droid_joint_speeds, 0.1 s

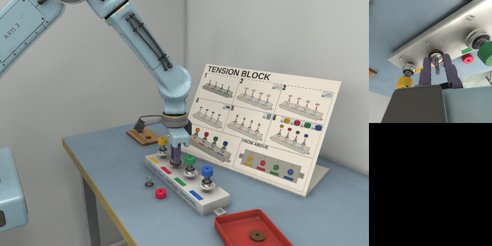R joints 16 41 -2 103 -9 43 -12, 551 -155 62, -1 0 -100, -31 -95 0, 23. Torso joints 519. Camera 161 -805 427, 51 79 -34, 84 -54 0

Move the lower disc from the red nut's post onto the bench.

[-0.01, -0.13, -0.01, -0.06, -0.07, 0.23, -0.06, 1.00, 0.000]
